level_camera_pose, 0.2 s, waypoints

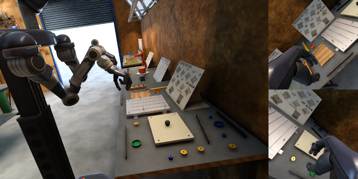R -97 261 806, 0 100 0, 100 0 5, 25, tips 15 25 125, 24 63 126, 6 66 126, -10 40 67, -21 39 60. L -229 222 1316, -1 100 0, -99 -1 14, 25, tips 15 -24 125, 24 -63 126, 6 -66 126, -10 -40 67, -21 -39 60. Base. Camera 519, -5 33 94, 99 14 0
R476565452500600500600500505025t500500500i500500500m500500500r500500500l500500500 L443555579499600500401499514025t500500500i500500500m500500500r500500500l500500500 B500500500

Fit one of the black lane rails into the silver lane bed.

R474577447500600500600500505014t500507500i500497500m500495500l499500500 L449563569499600500402499519014t500493500i500503500m500504500l499500500
